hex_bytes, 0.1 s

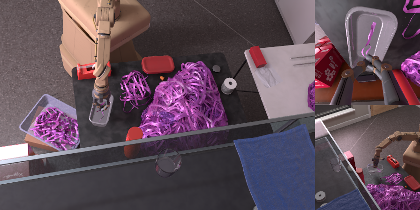R -62 1361 625, 0 97 -25, 100 1 2, 0, tips 0 -3 123, 10 3 125, -10 5 124. Camera 1445, 13 89 43, 99 -14 0

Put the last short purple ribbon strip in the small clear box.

82580189480180C7FFFFF800800800800800800800800800
